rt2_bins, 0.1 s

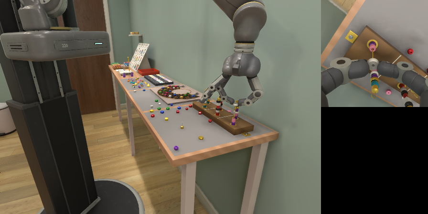R 603 286 907, -2 1 -100, -100 6 2, 10, tips 0 -19 158, 30 110 168, 0 14 160, -30 111 168. Base. Camera 693 -368 1138, -49 79 -36, 86 51 -3

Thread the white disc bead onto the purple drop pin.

0 128 128 125 128 128 128 255 128 128 128 128 128 128 128 128 128 128 128 128 128 128 128
